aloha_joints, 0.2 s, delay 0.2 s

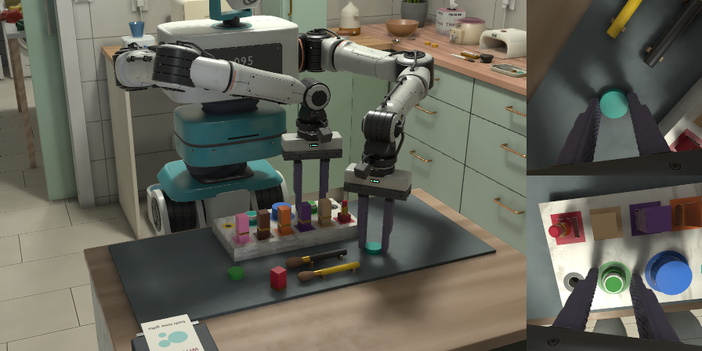R joints 103 -1 -106 92 -77 74 -75, 373 72 55, 0 0 -100, -27 -96 0, 43. L joints 90 24 -98 74 92 -82 4, 549 135 27, 0 -1 -100, -71 -70 1, 37. Torso joints 305. Base. Camera 1631 -549 698, -86 35 -38, 38 93 -1
[1.566, 0.421, -1.710, 1.287, 1.612, -1.431, 0.071, 0.29, 1.800, -0.017, -1.853, 1.614, -1.343, 1.283, -1.304, 0.34, 0.305, 0.000, 0.000, 0.000]

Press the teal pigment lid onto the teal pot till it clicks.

[1.566, 0.419, -1.710, 1.285, 1.612, -1.431, 0.071, 0.17, 1.877, 0.045, -1.781, 1.585, -1.260, 1.380, -1.311, 0.34, 0.305, 0.000, 0.000, 0.000]
